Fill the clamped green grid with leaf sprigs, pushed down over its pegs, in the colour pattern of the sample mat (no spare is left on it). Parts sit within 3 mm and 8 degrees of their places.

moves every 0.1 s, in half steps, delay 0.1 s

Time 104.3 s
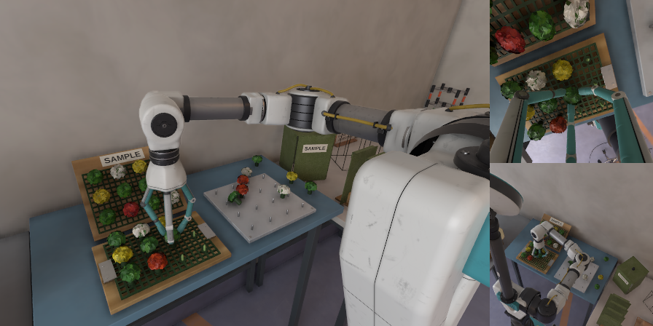C528 R464618376499600500596501473027t500482697i519511698m483509698e543548418

hold
hold
R503516500
R503508500
R503502500
R503498500t500523492i470483488m530484487
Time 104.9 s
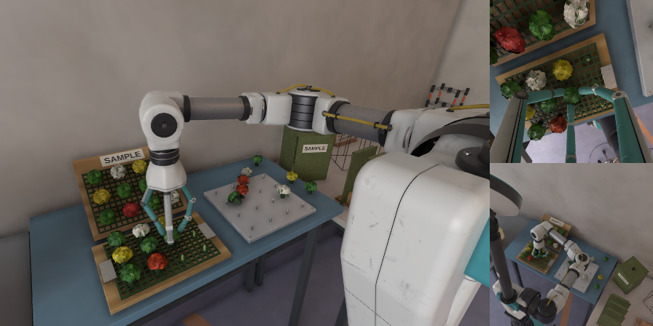C528 R464617376500600500596500473029t500480698i520511698m482509698e543548418

R503496500t500508498i489494497m511494497
R501496498t500499500i499500500m501500500
R501496498t500499500i500500499m500500499
R501496498t500499499i500500499m500500499
R503494500t500499499i501500499m500500499
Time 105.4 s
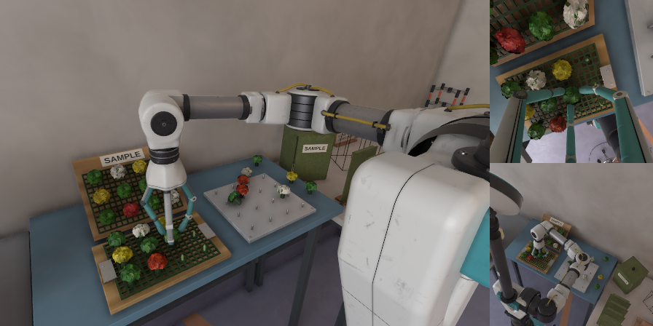C528 R464617377500600500596500473035t500478698i522513699m479510699e543548418

Rt500498500m500501500
R503494500
R501494498t500499500
R500488500i499500500
R500478497
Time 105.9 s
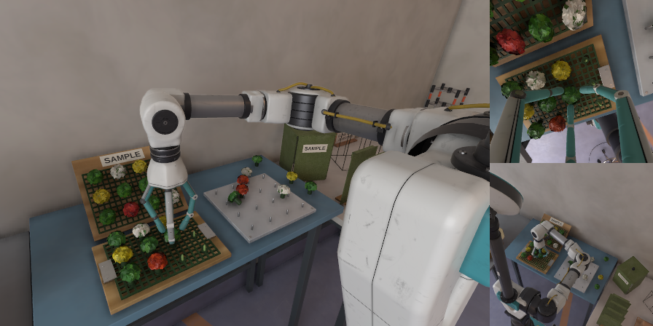C528 R464616377500600500596500473039t500475698i523513698m477511699e543547418

R500466497t500501500m501500499
R501458498t500497501i503502501m496503500
R509458502t500494501i505503501m494504500
R522464514t500494501m495504501
R547476531t500496501
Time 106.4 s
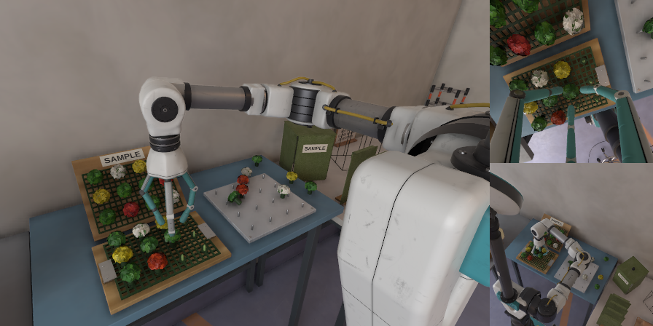C528 R465609378500600500596500473047t500471698i526515699m474515699e544543419

R571488549t500498501i501501501m499501501
R592496562
R602498568
R608498571
R608498571
